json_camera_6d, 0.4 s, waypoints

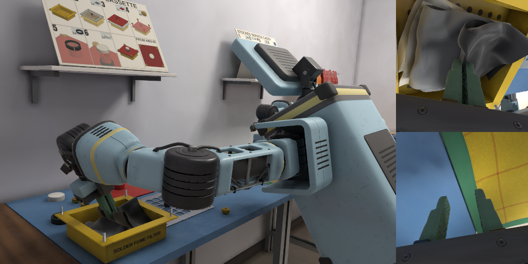R 281 126 1384, -3 99 15, 73 -8 68, 35. L -223 204 833, 24 87 44, 62 -48 61, 3. Base. Camera 410, 4 -99 -15
{"right": {"position": [0.281, 0.126, 1.384], "rotation": [-0.679, -0.134, 0.722, 0.733, -0.081, 0.675], "gripper": 0.035}, "left": {"position": [-0.223, 0.204, 0.833], "rotation": [-0.743, -0.127, 0.657, 0.625, -0.483, 0.613], "gripper": 0.003}, "base": [0.000, 0.000, 0.000]}

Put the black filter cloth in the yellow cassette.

{"right": {"position": [0.281, 0.126, 1.384], "rotation": [-0.679, -0.134, 0.722, 0.733, -0.081, 0.675], "gripper": 0.035}, "left": {"position": [-0.244, 0.222, 0.812], "rotation": [-0.743, -0.127, 0.658, 0.639, -0.427, 0.639], "gripper": 0.000}, "base": [0.000, 0.000, 0.000]}
